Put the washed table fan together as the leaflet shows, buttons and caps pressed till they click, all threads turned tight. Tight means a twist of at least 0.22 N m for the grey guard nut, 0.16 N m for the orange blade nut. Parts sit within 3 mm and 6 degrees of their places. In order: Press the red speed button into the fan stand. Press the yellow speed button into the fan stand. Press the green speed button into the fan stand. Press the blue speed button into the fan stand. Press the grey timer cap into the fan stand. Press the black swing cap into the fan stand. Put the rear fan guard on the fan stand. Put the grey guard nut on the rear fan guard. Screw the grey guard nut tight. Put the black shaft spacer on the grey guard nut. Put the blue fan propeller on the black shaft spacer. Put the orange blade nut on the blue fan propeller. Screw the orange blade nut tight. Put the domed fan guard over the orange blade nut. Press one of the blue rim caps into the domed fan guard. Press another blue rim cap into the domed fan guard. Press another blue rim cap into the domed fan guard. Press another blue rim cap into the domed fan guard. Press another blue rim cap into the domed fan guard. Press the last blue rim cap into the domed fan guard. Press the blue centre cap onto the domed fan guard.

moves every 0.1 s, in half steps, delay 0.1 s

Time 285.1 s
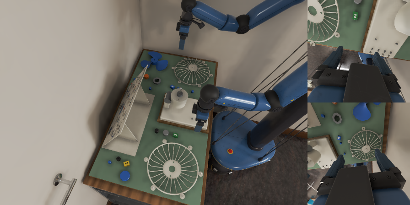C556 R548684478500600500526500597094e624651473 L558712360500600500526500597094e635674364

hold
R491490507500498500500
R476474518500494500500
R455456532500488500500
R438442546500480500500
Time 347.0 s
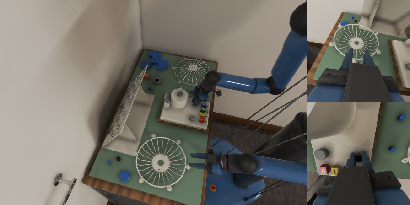C556 R565739406479598501502500600023e657686397 L544717313416549523526500597034e667666279

L473506509500502496500
R500500500500500500510 L445512517497502492500
R500500500498500500507 L418518526494504480500
R500496500 L401526532491506467500
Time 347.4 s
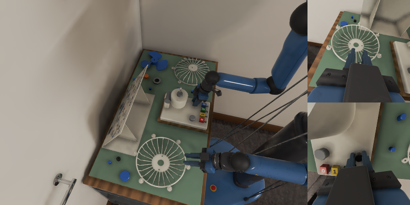C556 R565739406479598501502500600023e657686397 L535720316419554523527500596016e661671281

R500476500 L399526532486506457500
R500454502500502502500 L406526529483508453500
R505448508501506514500 L412524528483508453500
R511454515503512528500 L414522526486506455500
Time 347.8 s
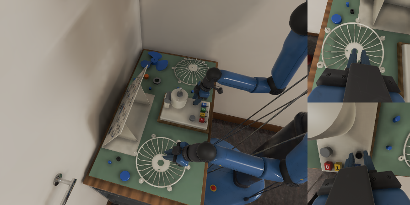C556 R566731407474597501504500600030e659685396 L511726324445581519533500594015e620687292

R514464521504516544500 L418518526486506461500
R516474525506518558500 L422514524489506469500
R517476527508518564500 L434510520492504481500
R519472528512518565500 L451506515495502490500
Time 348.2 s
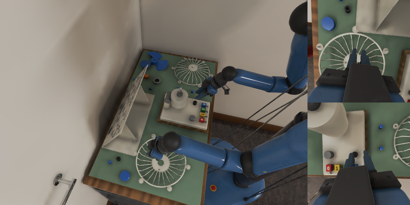C556 R569724412440579510517500599030e682677390 L493730329466593514537500593015e590685300

R521468526514518561500 L465506511
R525472526513516547500 L480504506500500498500
R524478524509512533500
R515486515506508518500 L500500500
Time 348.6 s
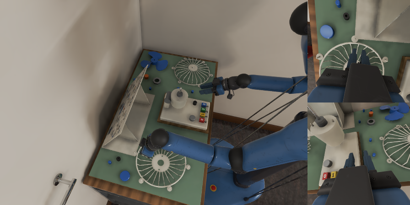C556 R573718418418552524528500596030e696667383 L489731331468594513537500593015e584683302

R507496505
R500500502500500502500
hold
hold
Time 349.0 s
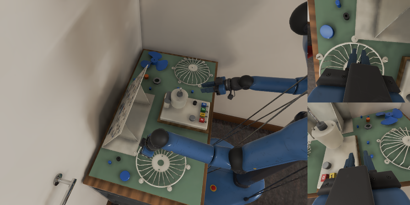C556 R574718419417550525529500596030e697666382 L489731331468594513537500593015e584684302

L500528498500502500500
L498556498500504500500
L492560501
L486550505
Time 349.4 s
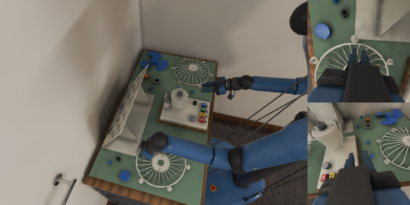C556 R574718419417550525529500596030e696666382 L488739330469594514539500592015e584684302

L484538506
L486526505
L490516505
L494508503500500500485
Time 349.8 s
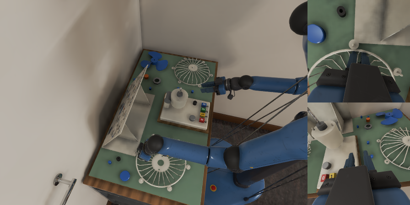C556 R574718419417550525529500596030e696666382 L485747332469594514539500592015e581682303

hold
L500500500
hold
hold
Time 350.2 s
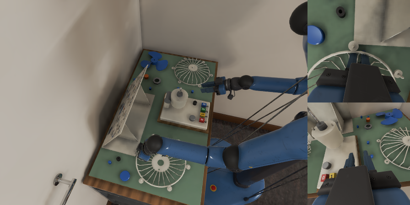C556 R574718419417550525529500596030e696666382 L484747332468594514539500592004e580682303

L500500500
hold
hold
L500480500
L500458500
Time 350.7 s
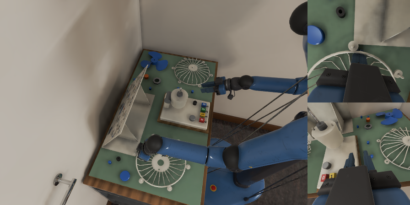C556 R574718419417550525529500596030e696666382 L485747332469594514539500592003e580682303

L500436504
L505420510
L515420531
L527432554
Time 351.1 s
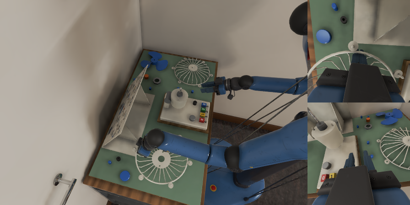C556 R574718419417550525529500596030e696666382 L485732333468594514539500592003e581682303

L533442569
L535448575500502500500
L535448575
L537446573
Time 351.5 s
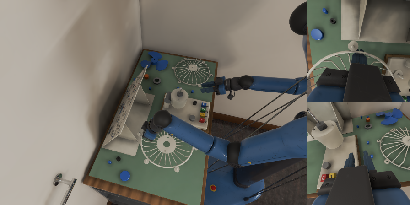C556 R574718419417550525529500596030e696666382 L493720349468594514539500592003e582682307

L537442567
L536438563502500500500
L536432559502500502500
L536430557
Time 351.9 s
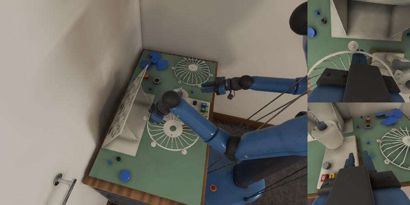C556 R574718419417550525529500596030e696666382 L502704365467593515539500592003e582681315

L534432559
L532436565
L533448573
L529460576500502498500
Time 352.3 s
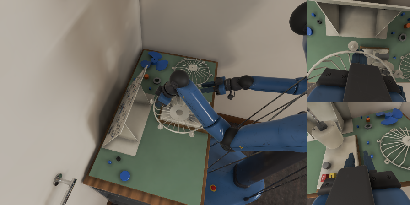C556 R574718419417550525529500596030e696666382 L508692377466593515539500592003e580678321

L522474564500502496500
L515486547
L508494525498500498500
hold
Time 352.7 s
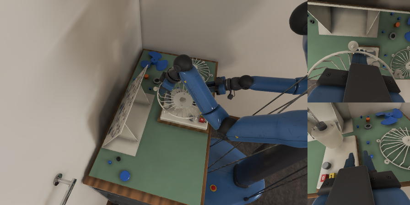C556 R574718419417550525529500596030e696666382 L513687390468594514540500592003e577673331

hold
hold
L500500524
L499500552
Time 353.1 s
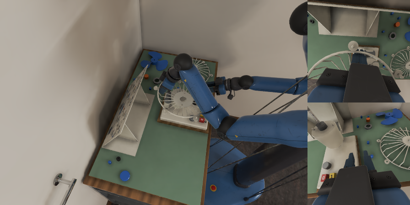C556 R574718419417550525529500596030e696666382 L513687392468594514540500592003e577673333

L500500568
L501502572
L500508566500500502500
L501518554
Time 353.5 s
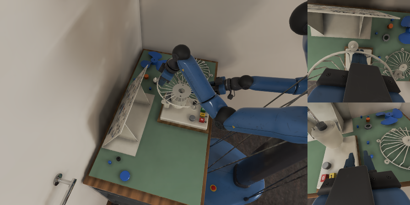C556 R574718419417550525529500596030e696666382 L512688406468594513540501592003e575668339

L501538530
L501554508
L500552498
L500536498
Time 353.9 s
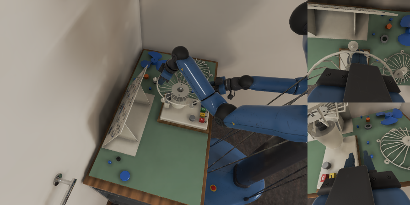C556 R574718419417550525529500596030e696666382 L512697411467593513540501592003e576667342

L500516500
hold
L502500498
hold
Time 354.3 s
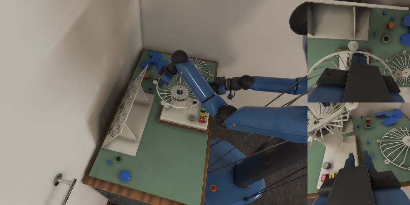C556 R574718419417550525529500596030e696666382 L512701411467593514540501592003e577668341

hold
hold
L500502500
L500506500
L502508500
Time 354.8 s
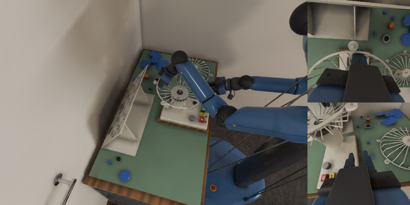C556 R574718419417550525529500596030e696666382 L512701411467593514540501592003e577668341

L502508500
L500508500
L500508500
L500508500
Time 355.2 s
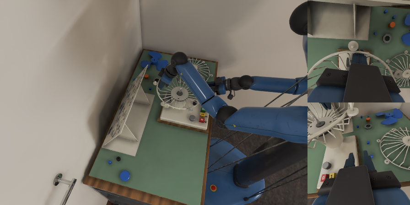C556 R574718419417550525529500596030e696666382 L512704411467593514540501592003e577668341

L500508500
L500510500
L500508500
L500506500
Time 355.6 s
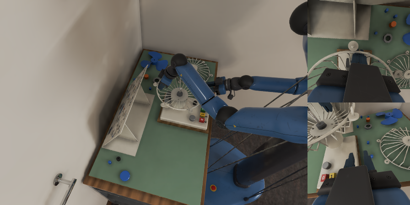C556 R574718419417550525529500596030e696666382 L512706411467593514540501592003e577669340

hold
hold
L500500500500502502500
L500500500500502502510
L500500500500502502509
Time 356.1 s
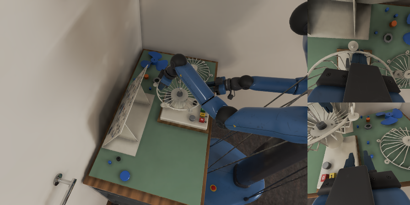C556 R574718419417550525529500596030e696666382 L513706411468594514540500592003e577668340

hold
hold
L500496500
L510480497
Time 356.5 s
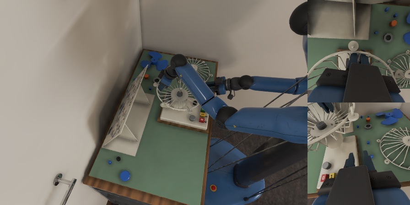C556 R574718419417550525529500596030e696666382 L512706411468594514541500591012e577669340

L519460492
L522446482500498500500
L519442468500496502500
L496454438500492504500
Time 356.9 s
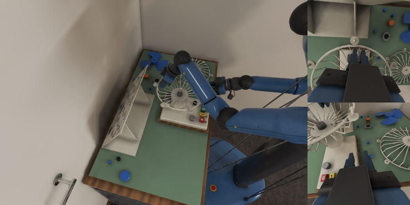C556 R574718419417550525529500596030e696666382 L516698409467593514540500592012e579670339

L467468409502490504500
L449486390503488506500
L443498385501488508500
L445510385501488510500
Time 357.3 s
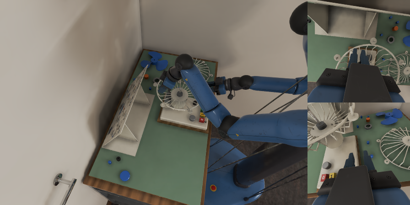C556 R574718419417550525529500596030e696666382 L509691388462591513533500594012e579676327

L449518386503486510500
L455528386503484512500
L463538387501484514500
L469546386501484514500
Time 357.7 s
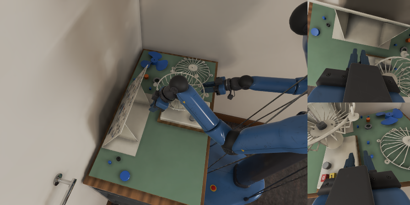C556 R574718419417550525529500596030e696666382 L499695366455588511524500597012e582680317

L475548388501482514500
L479550385501482514500
L479548385501484514500
L481542383501486512500
